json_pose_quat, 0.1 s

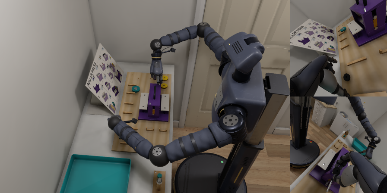R 454 -260 987, -4 -1 -100, -20 98 0, 20, tips 15 28 125, 24 63 126, 6 62 126, -10 43 56, -22 41 51. L 635 77 875, 1 0 -100, -36 93 -1, 72, tips 15 12 123, 15 -106 124, 6 -44 76, -10 -41 71, -22 -38 67. Base. Camera 293 947 2147, 14 -67 -73, -98 -20 0
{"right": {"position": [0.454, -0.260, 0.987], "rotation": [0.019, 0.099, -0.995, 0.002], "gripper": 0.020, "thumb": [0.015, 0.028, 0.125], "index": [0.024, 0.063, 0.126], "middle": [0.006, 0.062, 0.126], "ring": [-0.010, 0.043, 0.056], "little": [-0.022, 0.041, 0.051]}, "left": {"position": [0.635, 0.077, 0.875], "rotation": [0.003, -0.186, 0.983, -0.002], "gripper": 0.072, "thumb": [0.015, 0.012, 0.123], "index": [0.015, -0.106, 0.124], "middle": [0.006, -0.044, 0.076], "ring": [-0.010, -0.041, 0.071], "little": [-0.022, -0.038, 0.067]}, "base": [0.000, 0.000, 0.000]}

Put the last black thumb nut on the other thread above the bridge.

{"right": {"gripper": 0.005, "thumb": [0.016, 0.042, 0.121], "index": [0.023, 0.055, 0.124], "middle": [0.006, 0.057, 0.124], "little": [-0.021, 0.041, 0.051]}, "left": {"thumb": [0.015, 0.013, 0.122], "middle": [0.006, -0.044, 0.075], "ring": [-0.010, -0.040, 0.066], "little": [-0.021, -0.038, 0.062]}}
